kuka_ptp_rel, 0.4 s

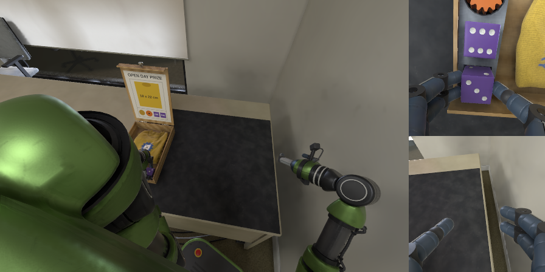R joints -8 8 126 52 -94 77, 563 -31 284, 69 33 -64, 43 -90 0, 62, tips 0 -40 145, 12 39 147, -12 39 147. L joints 66 -16 123 26 -76 140, 256 499 57, 0 0 -100, 91 42 0, 35, tips 0 26 145, 12 -26 146, -12 -26 146. Torso joints 586. Base. Head 35 52. Camera 94 45 842, 51 36 -78, 58 -81 0

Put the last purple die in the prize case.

R: GRIP(62.1)
L: PTP_REL {A1 -0.01, A2 -0.21, A3 -0.84, A4 0.11, A5 0.95, A6 -0.46}
L: GRIP(20.6)
